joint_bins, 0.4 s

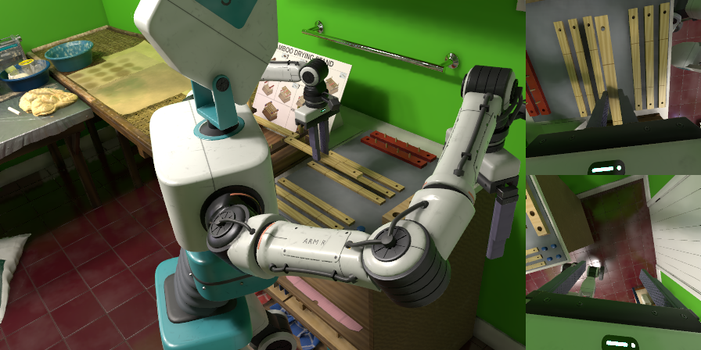R joints 121 54 -94 94 110 -109 43, 439 -301 318, 0 0 -100, 0 -100 0, 128. L joints 78 73 -75 121 88 -95 -19, 375 329 120, 0 1 -100, -91 -41 -1, 23. Torso joints 326. Base. Camera 1 -882 923, 13 82 -56, 96 -24 -13

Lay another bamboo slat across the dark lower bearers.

128 128 128 128 128 128 128 255 128 184 140 129 143 125 77 0 128 128 128 128
